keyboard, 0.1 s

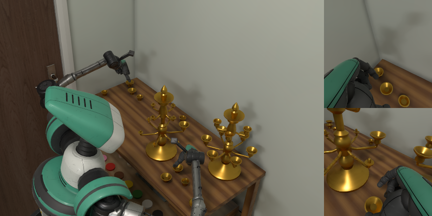R 119 1258 1275, -43 87 25, 47 -3 88, 38, tips 15 10 124, 15 83 126, 6 43 74, -10 40 66, -22 38 59. L -135 1181 1816, 40 91 6, 13 1 -99, 38, tips 15 -10 124, 15 -83 125, 6 -44 74, -10 -40 66, -21 -39 60. Base. Camera 1336, 2 61 79, 100 -4 0

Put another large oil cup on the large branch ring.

L> a1 f5 w12 q4
